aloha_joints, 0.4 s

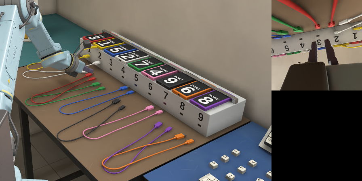R joints -4 53 -11 91 -112 36 -50, 741 -150 52, 58 -62 -53, 73 68 0, 20. Torso joints 458. Base. Camera -579 -297 679, 88 -3 -47, 0 -100 6
[-0.067, 0.919, -0.191, 1.583, -1.958, 0.631, -0.866, 0.28, 0.458, 0.000, 0.000, 0.000]

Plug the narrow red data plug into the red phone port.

[-0.058, 0.951, -0.190, 1.565, -1.993, 0.625, -0.831, 0.28, 0.458, 0.000, 0.000, 0.000]
